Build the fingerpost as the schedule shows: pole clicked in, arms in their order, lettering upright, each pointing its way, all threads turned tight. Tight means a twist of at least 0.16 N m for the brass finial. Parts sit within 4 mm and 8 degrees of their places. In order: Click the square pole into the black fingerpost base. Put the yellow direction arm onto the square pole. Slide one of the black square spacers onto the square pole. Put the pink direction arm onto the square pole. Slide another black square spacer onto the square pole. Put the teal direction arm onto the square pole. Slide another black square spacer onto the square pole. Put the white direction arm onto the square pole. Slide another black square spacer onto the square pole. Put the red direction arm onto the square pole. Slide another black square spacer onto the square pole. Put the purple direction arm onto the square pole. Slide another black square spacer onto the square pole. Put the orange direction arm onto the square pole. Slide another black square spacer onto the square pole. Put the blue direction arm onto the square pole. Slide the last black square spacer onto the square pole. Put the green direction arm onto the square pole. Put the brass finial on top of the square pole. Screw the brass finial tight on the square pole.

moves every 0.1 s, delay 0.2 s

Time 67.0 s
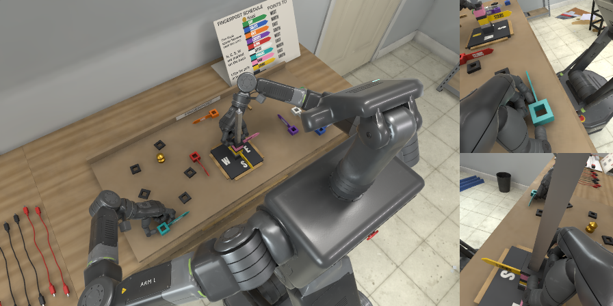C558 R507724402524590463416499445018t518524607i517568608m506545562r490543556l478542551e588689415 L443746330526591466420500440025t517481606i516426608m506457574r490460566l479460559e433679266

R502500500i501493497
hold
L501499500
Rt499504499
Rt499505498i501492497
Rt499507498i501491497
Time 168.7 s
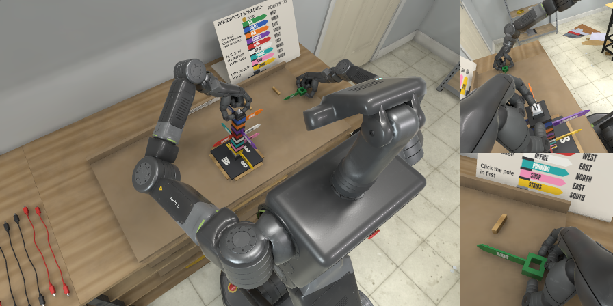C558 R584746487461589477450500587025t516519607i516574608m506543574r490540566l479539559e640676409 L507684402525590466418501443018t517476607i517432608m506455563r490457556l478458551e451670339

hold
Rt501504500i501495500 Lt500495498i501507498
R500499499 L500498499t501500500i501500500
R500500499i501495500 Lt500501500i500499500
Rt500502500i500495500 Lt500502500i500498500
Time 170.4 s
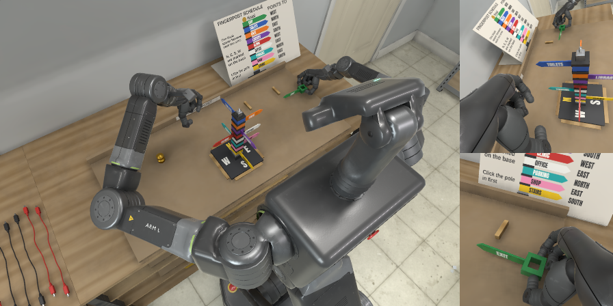C558 R583739486461589476450502587016t517525607i517567608m506543568r490540561l479540555e643672409 L470683396519597484467491406025t517481607i516425607m506456574r490459564l478461558e432665313

R465458460492499495500 L455553500495471511500
R464458458e508480499 L456553500495471510500
R464457457498499500500m500501498r500501499l500501499 L458554500494472509500
R464457457 L462554501493473508500
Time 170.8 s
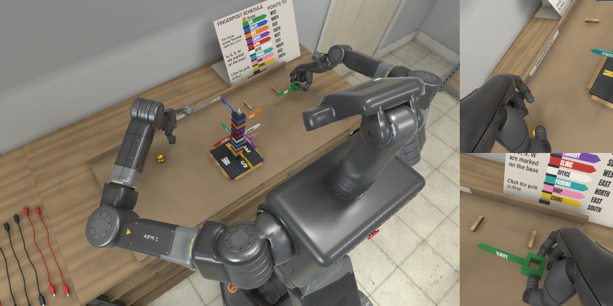C558 R570723472470588462450520584016t517525607i517567608m506543565r490541558l479540552e646663410 L451704397511598485510484402025t517481607i516425607m506456574r490459566l478461559e431671305

R465459458499499500500 L471550501494478506500
R464458458500498500500m500501499r500501499l500501499 L482542501495484505500
R464458458 L492528500497490503500
R464458458 L498512499
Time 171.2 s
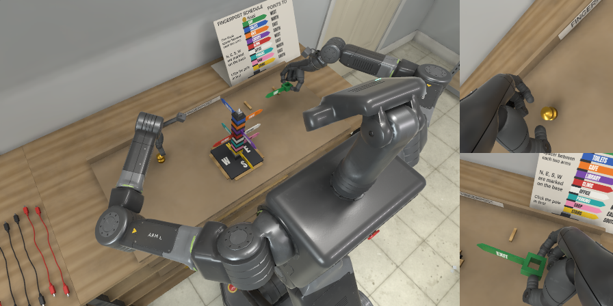C558 R556707455471587461450521584016t517525607i517567608m506544563r490542557l478541551e648657410 L435726397507598480546478414025t517481607i516425607m506456574r490459566l478461559e434677307

R465458457499499500500
R465458458499498500500 L500499499
R464459458e470495519
R463459457e462491521
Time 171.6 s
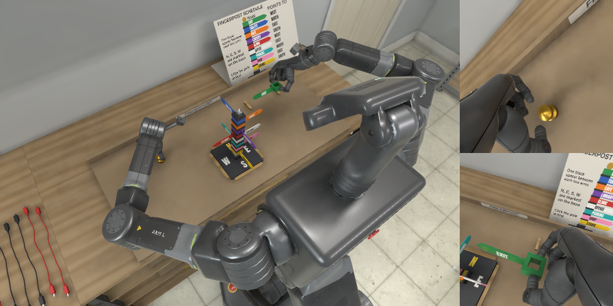C558 R541690438472587461448521583017t517525607i517567608m506545562r490542556l478542551e643656414 L433733397507597478555477419025t517481607i516425607m506456574r490459566l478461559e436679309

R463465455504499503500e462492518 Le498497501
R464475454510498507500e465496514
R468485457513498509500
R474497465511499508500
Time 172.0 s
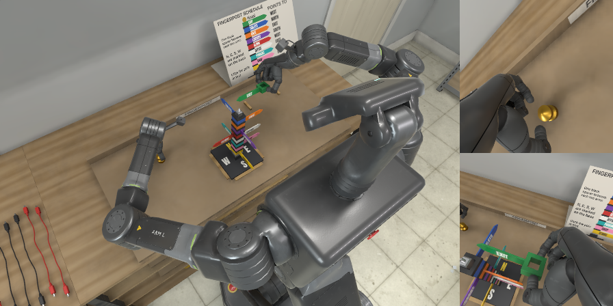C558 R526674421471588462447519583017t517525607i517567608m506545562r490542556l478542551e628653422 L433734397507597477554477419025t517481607i516425607m506456574r490459566l478461559e436679309

R483502477507500505500
R493503489
R499500497500500501500
hold
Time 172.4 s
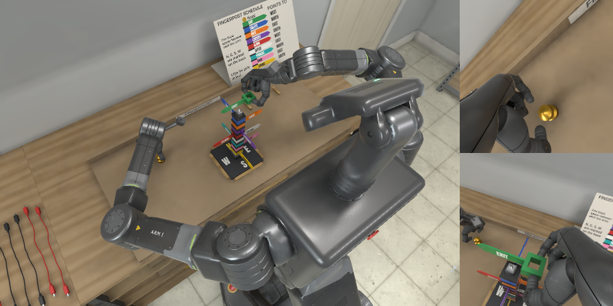C558 R515672407463589475445501583017t517525607i517567608m506545562r490542556l478542551e617654426 L433733397507597478554478419025t517481607i516425607m506456574r490459566l478461559e435679309

hold
hold
hold
R501500500
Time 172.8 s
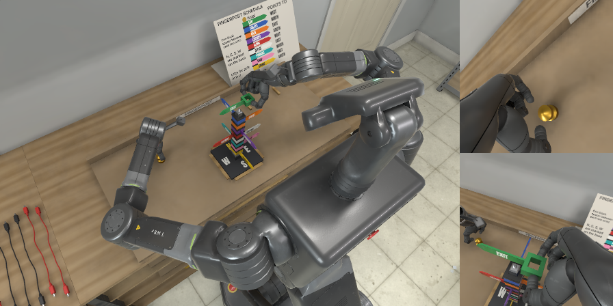C558 R514672407462589475445500583017t517525607i517567608m506545562r490542556l478542551e616655426 L433733397507597478554478419025t517481607i516425607m506456574r490459566l478461559e435679309

hold
hold
hold
R493499494500499501500 L501507499500499500500
R486500489500498502500 L501514500
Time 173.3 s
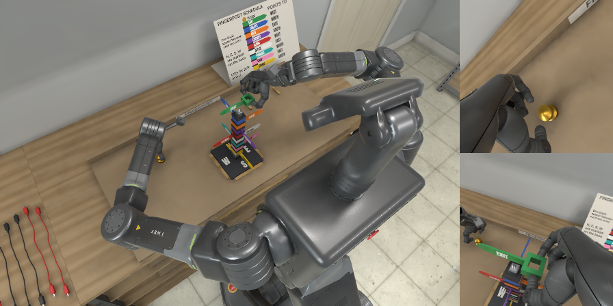C558 R514672407462589475445500583017t517525607i517567608m506545562r490542556l478542551e617655425 L433733397507597478554477419025t517481607i516425607m506456574r490459566l478461559e435679309

R483500487 L501518500
R486501489499499502500 L500515500
R492504492 L500511499
R497509496 L501506499
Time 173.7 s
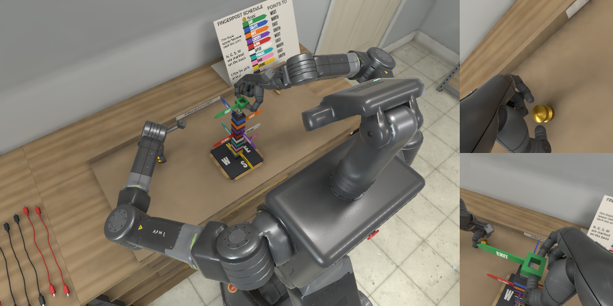C558 R509672403461588474443499582017t517525607i517567608m506545562r490542556l478542551e612656426 L433739397507597477555477420025t517481607i516425607m506456574r490459566l478461559e437681309

R500511498
R501511499
R501511499
R501511499 L500499499
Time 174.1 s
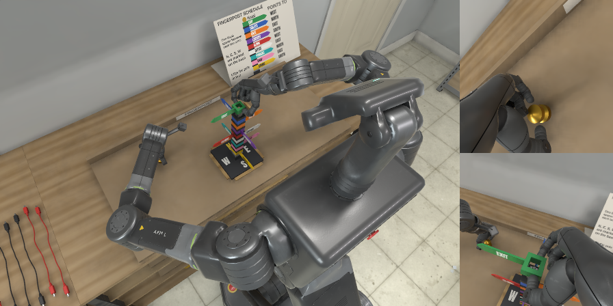C558 R507676402460588473443499582017t517525607i517567608m506545562r490542556l478542551e609658426 L433742397507597477555477420025t517481607i516425607m506456574r490459566l478461559e437682309

R500510499
R500507499
hold
hold
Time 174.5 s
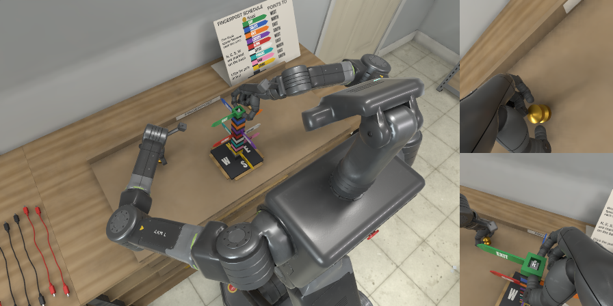C558 R507681402460588473443499582017t517525607i517567608m506545562r490542556l478542551e611661426 L433742397507597477555477420025t517481607i516425607m506456574r490459566l478461559e437682309

hold
Rt500506498i501493498 Lt500496500i500505501
Rt501500500i500499500 L500500499
R500498499t500499500i500501500
R502497500t500498500i500502500 Li501505500
R508490505t500497500i500502500e510490500 Li501506500
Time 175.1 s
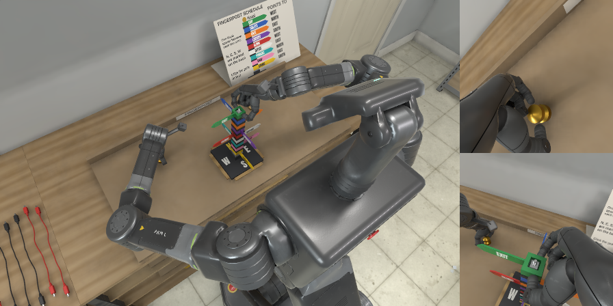C558 R507681402460588473443499582017t517525607i517567609m506545562r490542556l478542551e611662426 L433742397507597478555477420021t517478607i517429608m506456574r490459566l478461559e437682309

R517484512500500499500t500497500i500503500 Lt501497500
R530487525494498494500t498494500i499506499m500499504r500500503l500499503 Lt501497500i500500499
R539498538487496488500t498496499m500498507r500499504 Lt500500499i500501499
R541513547481493481500t499499499m500499508r500497504l501498506 Lt500497498i501506497m500500499r500500499
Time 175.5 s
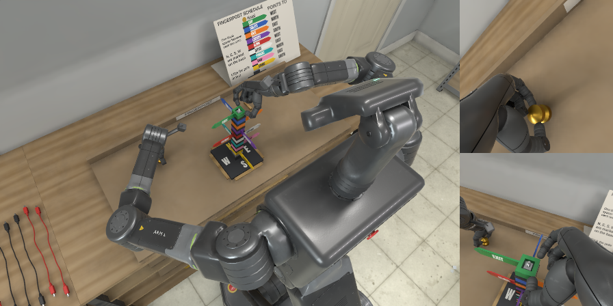C558 R510678404461588473443500582021t518521607i517570609m506545562r490542556l478542551e615658425 L433742397507597478555477420016t517476607i518434609m506456574r490459566l478461559e437682309

R539524550478490477500i500501500m500499507r500499505l500499503 Lt500493497i502511496m500500497r500500497l501500497
R537529549486488482500m500500505l501498503 Lt501489497i502513495
R538529547496488490500r500500504l501499503 L500497500i502511495m500500497r500500497
R540530547503488495500 L500485499t501489496i502511495m500500497r500500497l501499498
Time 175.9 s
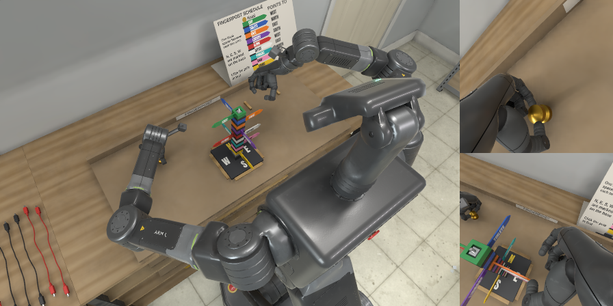C558 R527682422485585450440532573026t516518606i516575608m506543571r490540561l478540556e625655423 L433742397507597477555477420014t517474606i518436607m506456573r490459565l478461559e437682309

R541529546506488498500r500500502l500500502 L501470499m500500497l501499498
R541528544515489508500 L501452500i502512494m500500497r500500497l500499498
R540526540522490518500l500500501e548500474 L503440499m500500497l500500498
R535521532523492521500r500500501 L510432499m500500497r500499497l500500498
